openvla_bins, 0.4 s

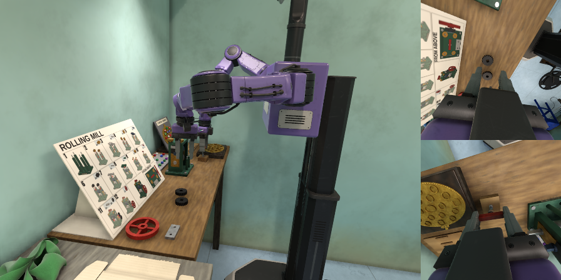R -37 42 1324, -4 97 26, -21 24 -95, 53. L -100 60 940, -4 97 26, 100 4 0, 40. Base. Camera 452, 4 -97 -25

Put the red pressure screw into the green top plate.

112 88 105 128 128 128 107 128 128 128 128 128 128 109 128 128 128
